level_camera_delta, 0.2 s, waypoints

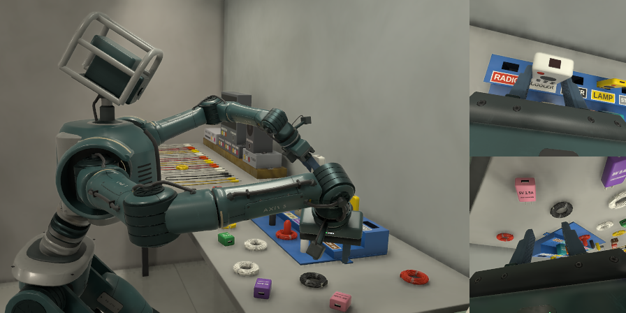R 199 366 872, 15 82 55, -97 0 26, 46. L 255 310 1396, 65 73 21, 31 0 -95, 48. Base. Camera 463, 0 19 98, 100 -2 0

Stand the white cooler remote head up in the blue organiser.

R510520470518528493500 L500499500500498500490 B500500500
